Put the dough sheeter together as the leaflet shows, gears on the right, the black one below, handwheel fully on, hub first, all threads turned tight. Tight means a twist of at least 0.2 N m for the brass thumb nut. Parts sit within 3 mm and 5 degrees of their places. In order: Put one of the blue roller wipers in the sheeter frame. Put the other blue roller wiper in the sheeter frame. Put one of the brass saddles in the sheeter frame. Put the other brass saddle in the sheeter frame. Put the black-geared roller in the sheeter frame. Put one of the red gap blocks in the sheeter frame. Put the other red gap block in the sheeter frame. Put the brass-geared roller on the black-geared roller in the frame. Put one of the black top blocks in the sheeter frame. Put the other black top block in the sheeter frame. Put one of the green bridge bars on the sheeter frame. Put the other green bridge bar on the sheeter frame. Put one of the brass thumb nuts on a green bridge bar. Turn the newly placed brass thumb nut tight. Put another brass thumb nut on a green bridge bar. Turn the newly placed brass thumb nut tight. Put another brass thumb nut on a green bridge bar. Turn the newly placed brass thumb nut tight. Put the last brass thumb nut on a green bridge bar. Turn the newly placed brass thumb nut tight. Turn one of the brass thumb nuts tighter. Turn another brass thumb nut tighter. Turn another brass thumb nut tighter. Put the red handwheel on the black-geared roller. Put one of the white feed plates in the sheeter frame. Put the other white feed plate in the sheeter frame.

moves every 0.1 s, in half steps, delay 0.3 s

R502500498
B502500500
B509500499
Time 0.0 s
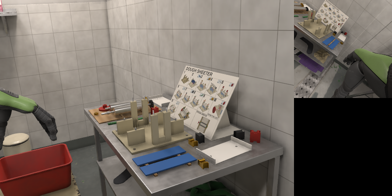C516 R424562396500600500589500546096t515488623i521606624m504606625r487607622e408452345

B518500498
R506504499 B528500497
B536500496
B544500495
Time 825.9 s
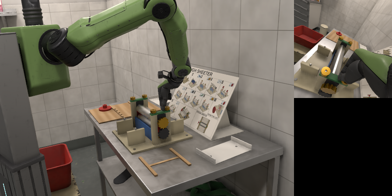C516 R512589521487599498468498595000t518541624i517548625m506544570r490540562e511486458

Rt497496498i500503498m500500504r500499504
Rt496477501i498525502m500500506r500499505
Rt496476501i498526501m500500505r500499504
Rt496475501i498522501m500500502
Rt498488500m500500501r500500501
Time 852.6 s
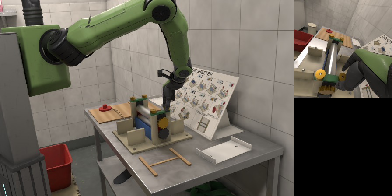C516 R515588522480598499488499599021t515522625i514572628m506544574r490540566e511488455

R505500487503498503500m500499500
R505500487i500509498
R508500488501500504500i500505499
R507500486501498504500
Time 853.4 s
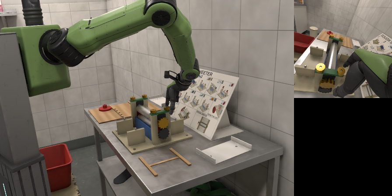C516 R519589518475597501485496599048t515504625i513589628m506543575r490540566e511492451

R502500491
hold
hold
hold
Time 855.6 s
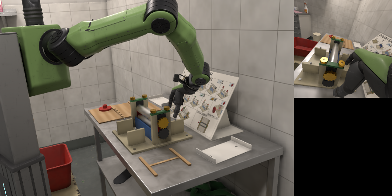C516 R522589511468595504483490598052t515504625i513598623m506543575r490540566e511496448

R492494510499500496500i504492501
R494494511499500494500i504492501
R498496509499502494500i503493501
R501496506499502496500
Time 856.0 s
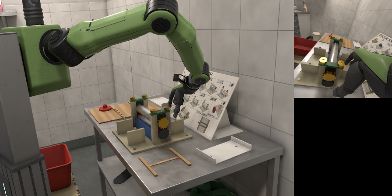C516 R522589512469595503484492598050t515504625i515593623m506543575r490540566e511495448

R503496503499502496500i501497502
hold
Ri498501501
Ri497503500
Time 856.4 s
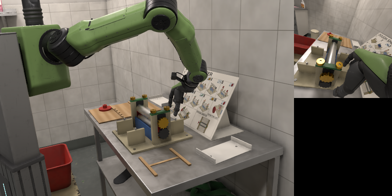C516 R523589514473596502486494599047t515504625i518587624m506543575r490540566e511493450

hold
hold
hold
R498494498
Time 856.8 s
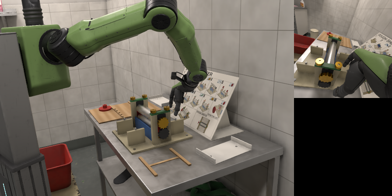C516 R523589514473596502486494599047t515504625i516588625m506543575r490540566e511493450

R498482498e500482502
R500470498500500498500e500468502
R497468497e500466500
R495480497e500480500
hold
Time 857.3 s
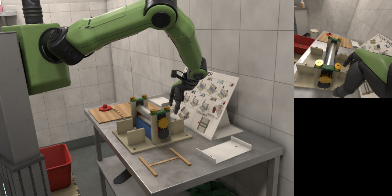C516 R523585514473596502485494599048t515504625i515589625m506543575r490540566e511490450

hold
hold
hold
hold
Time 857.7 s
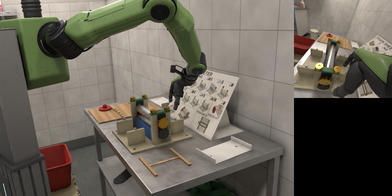C516 R523583514473596502485494599048t515504625i515589625m506543575r490540566e511487450

Ri500501500
Rt500497500i501505501m500501511r500499505
Rt500491500i503511501m499510532r500501525
Rt500486499i505511500m498538546r498527550
Rt500488498i505510498m498559536r498555549
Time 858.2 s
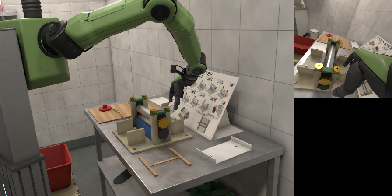C516 R523583514473596502485494599048t515504625i515590625m506543575r490540567e511487450

Rm499543518r497563526
Rm500525502r500541504
Rm500511500r500518497
Rm500508499
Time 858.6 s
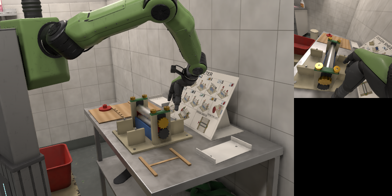C516 R523583514473596502485494599085t515491624i520602625m504578623r488564618e511487450

R498498498500498498500t500511502i500490502m500493500r500495500
R493496504501490494500t500517502i500484502m500489500r500487500
R486494509502482489500t500516501i500486501m500488500r500487500
R481492514503476485500t500511500i500490500m500488500r500488500
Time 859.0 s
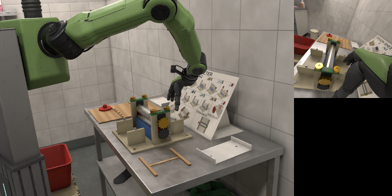C516 R523583514474596502485494599096t515489623i521605624m504605625r487606621e511487450

R477490517503472483500t500510500i500491500m500488500r500488500
R475492518502470481500t500513500i500490500m500488500r500488500
R477494515502472481500t500512500i500490500m500488500r500488500
R480500510503476483500t500509500i500490500m500489500r500490500
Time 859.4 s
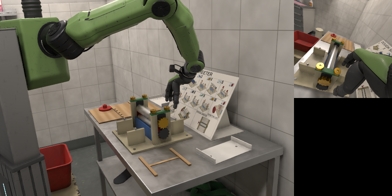C516 R520582517482598500470494595066t515507625i521587626m504589626r487589622e511483455

R484506503503480485500t500506499i500495499m500497499
R487510499502484489500t500498500i500497500m500499500r500499500
R491510498501490494500t500505499i500495499m500497499r500499500
R495506497502496498500t501517496i500488498m500493499
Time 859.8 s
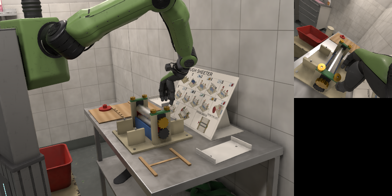C516 R517581521494600499453498588041t515520625i521576626m504575626r487576622e511479460

Rt500501500i500500499m500499500
Ri500504501m500501501
hold
R498500498
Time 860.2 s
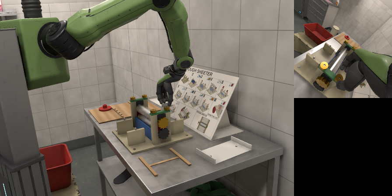C516 R516583521500600500446500584022t515531623i521566624m504570624r487573622e511479461

Rt500498500
R498506498
R497518497e500518502
R499526496e500526502
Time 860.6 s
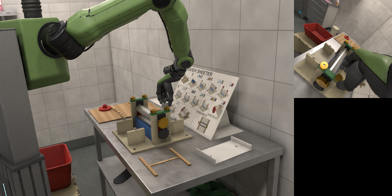C516 R516583521500600500446500584035t515522624i521572626m504572626r487573622e511479461

R500526498e500526502
R500514498
R498502498
hold
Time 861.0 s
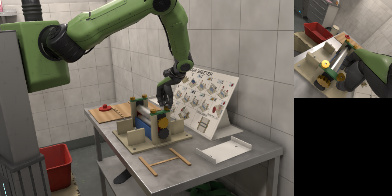C516 R515587521500600500446500584036t515521624i521572626m504572626r487573622e511482461

hold
hold
R499500496501490496500t500502500i500498500m500498500r500498500
R499500496505480493500t500504499i500496499
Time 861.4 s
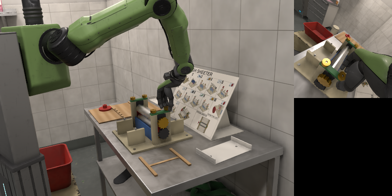C516 R515589521500600500446500584036t515521624i521572626m504572626r487573622e511484461

R497500497507476492500t500502500i500499500
R497500497507476492500
R497500497505478493500i500501500
R498500498505480493500
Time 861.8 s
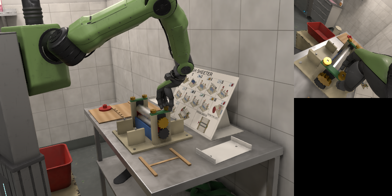C516 R516589521503600502438500579031t515524624i521569625m504571626r487571622e511484462

R498500498503486495500
hold
hold
hold
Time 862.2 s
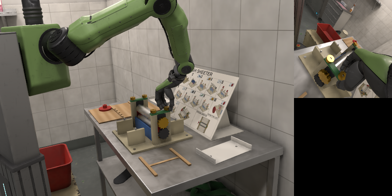C516 R516589521508599507426501568032t515523624i521570625m504570626r487571622e511484464

hold
R499500496
R501500496
hold
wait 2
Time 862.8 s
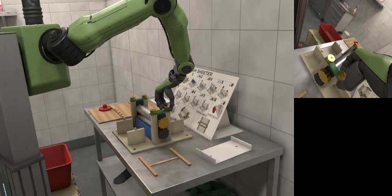C516 R516589521508599507426501567032t515523624i521570625m504570626r487571622e511484464

Rt500508500i500492500m500491500r500492500
Rt500511500i500489500m500487500r500488500
Rt500511500i500489500r500488500
Rt501509497i500496498m500498498r500496500
Rt503524490i499489495m501495495
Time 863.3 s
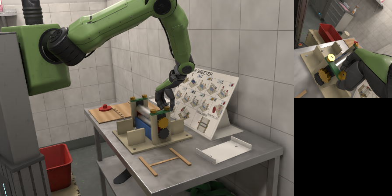C516 R516589520508599507426501567029t515525624i521569625m504568626r487569622e511484464

Rt504532486i499485493m501492495
Rt502525490i499487495m501492496
Rt502525490i499483494m501489496r500498500
hold
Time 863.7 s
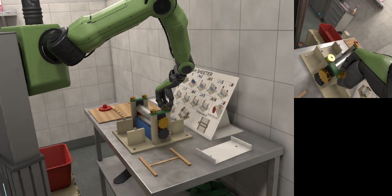C516 R516589520508599507426501567017t516532624i521563625m504564625r487560622e511484464

hold
hold
hold
R496498499
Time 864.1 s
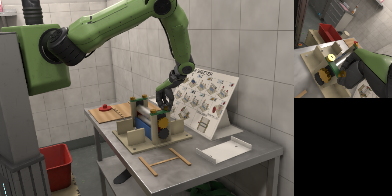C516 R516589520508599507426501567016t516532624i521563625m504564625r487558622e511484464

hold
Rt502528488
Rt502527489m500490496
Rt502528488
R496496499500502500500t503533484i499480492m500488495
R496496501498510502500t503537481i499478491m501487494
R495494503497518505500
R495492503497522507500
R495494503495522507500
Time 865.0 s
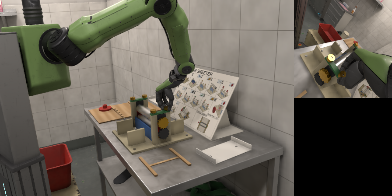C516 R516589520507599507427501568016t516532624i521563625m504563625r487558622e511484464

R497494505495522507500
R497494505495524507500
R499494504495524507500t507538481i497482492m500486494
R501494504495524507500
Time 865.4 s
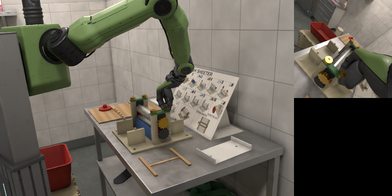C516 R516589520503600502440500580016t513531624i523560624m505564625r487558622e511485462

R501494504495524507500
R503494503495524507500t511539481
R505494505496524509500
R505494505498524509500
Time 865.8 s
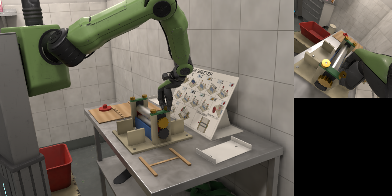C516 R515589520496600499455499589016t509531623i521560624m504564625r487558622e511485460

R505494505499516504500t515538481i500483493
hold
hold
Rt515536482i497484493
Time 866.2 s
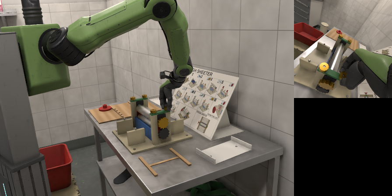C516 R515589521490599498468499595015t508532623i522560624m504564625r487558622e511486458

Rm500488495
hold
Rt516535483
hold
hold
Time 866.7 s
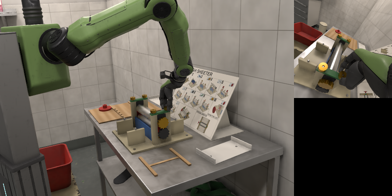C516 R516589521490599497469499595014t511532623i524560624m503563625r487558622e511486458

R498498500500500500500
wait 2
Rt515535482
R498498500500500500500
hold
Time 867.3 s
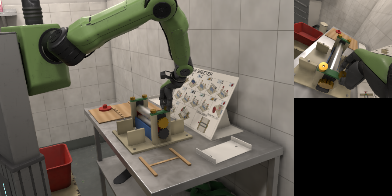C516 R516589521490599497468499595014t512532623i524560624m503563625r487558622e511486458

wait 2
Rt515535483
Rt508519494i498491497m501494498
Rt499500500i500499500m500499500
Rt499499500i500501500m500501500r500502500
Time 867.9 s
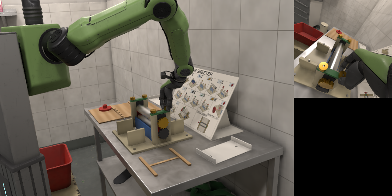C516 R516589520490599497467499594015t514532623i524560625m503563625r487558622e511486458

Rt500498500i500503500m500503500r500503500
Rt501498499i500504500m500504500r500505500
Rt501494499i500508500m500507500r500511500
Rt502494500i498508500m500504500
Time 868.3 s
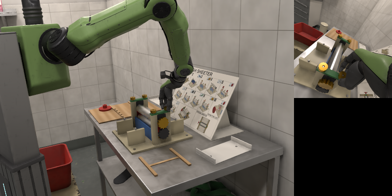C516 R516589521490599497467499595019t513529624i524561625m503564625r487559622e511486458

R497500497i498505501m501502500
Rt501499501
Ri499500500
hold
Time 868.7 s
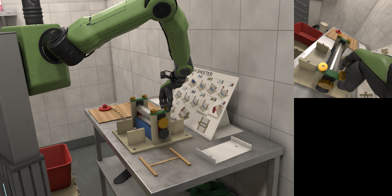C516 R516589521490599497468499595032t514523624i523570625m503570625r487570622e511486458

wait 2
R498498498
R498488498e500488500
R500472498e500472500
R499458496e500460500
R497450497e500456500
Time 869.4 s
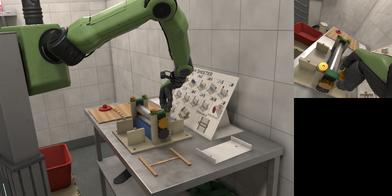C516 R516589521490599497468499595033t515523624i521570625m504570625r487571622e511486458

R497450497e500454500
R497458497e500458500
R499472496e502470500
hold
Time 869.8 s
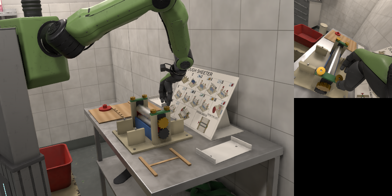C516 R516581521490599497468499595033t515523624i521570625m504570625r487571622e511478458

hold
R498500498
hold
hold
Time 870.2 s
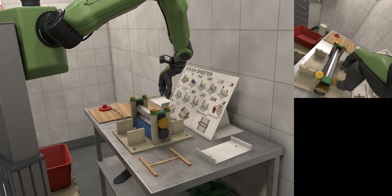C516 R516575521490599497468499595033t515523624i521570625m504570625r487571622e511472458

Ri499501500
Rt500494501i499508502m500493496r500497499
Rt500482502i497520502m501479481r501483489
Rt500472500i495527500m501476465r502471470
Rt500472497i495526496m501483459r502474452
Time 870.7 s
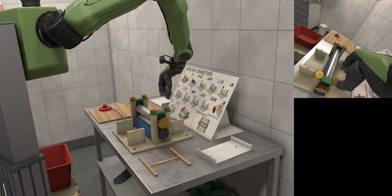C516 R516575521490599497468499595033t515523624i521571625m504570625r487571622e511472458

Ri498515496m501494473r502489459
Ri499506498m501499486
Rt501497499m501500494r500501493
Rr500500497
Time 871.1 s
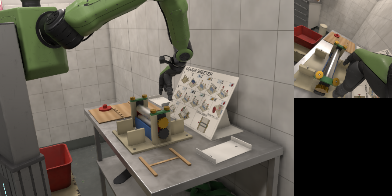C516 R516575521490599497468499595061t515496625i516600626m505544590r489541590e511472458

B500500501
Rr500500499 B500500509
B500500523
B500500539
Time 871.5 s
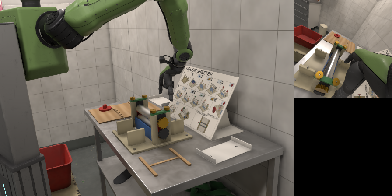C516 R516575521490599497468499595072t515488623i516605624m506544575r490540567e511472458

B500500552
B500500562
B500500568
B500500570
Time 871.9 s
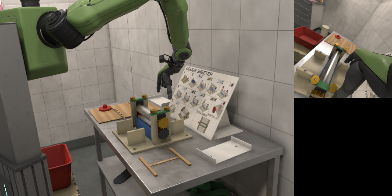C516 R513575531490599497460499592072t515488623i516605624m506544574r490540566e514472471

B500500570
R497498497 B500500566
B500500558
B500500547
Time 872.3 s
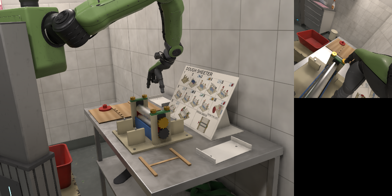C516 R504575553491599495444499583072t515488623i516605624m506544574r490540566e516472491

B500500535
B500500521
R503498493
hold
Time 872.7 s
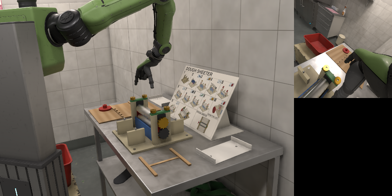C516 R490575574492599493429500571072t515488623i516605624m506544574r490540566e513472517

hold
hold
R499500496
hold
